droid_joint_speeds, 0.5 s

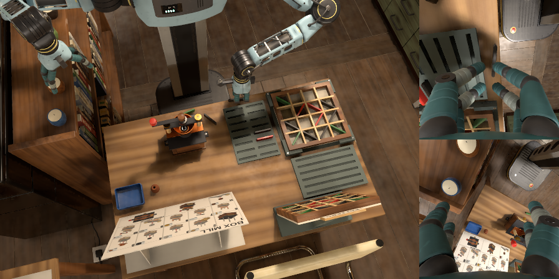R joints 97 102 -65 129 -70 115 91, 285 -395 353, 0 0 -100, -50 87 0, 112, tips 19 -66 131, 19 66 131, -19 66 131, -19 -66 131. L joints 66 52 -98 127 61 -78 72, 328 153 52, 1 1 -100, -99 12 -1, 10, tips 18 13 131, 19 -14 131, -19 -13 131, -19 13 131. Torso joints 750. Base. Camera 930 -83 1232, -35 6 -93, 22 97 -2

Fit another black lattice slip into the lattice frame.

[0.00, 0.00, 0.00, 0.00, 0.00, 0.00, 0.00, 0.00, 0.000, 0.000, 0.000, 0.000, 0.000, 0.000, 0.000, 0.000, 0.000, 0.000, 0.000, 0.000, -0.02, -0.01, -0.01, -0.01, -0.02, 0.01, 0.00, 0.90, 0.000, 0.000, 0.000, 0.000, 0.000, 0.000, 0.000, 0.000, 0.000, 0.000, 0.000, 0.000, 0.000, 0.000, 0.000, 0.000]
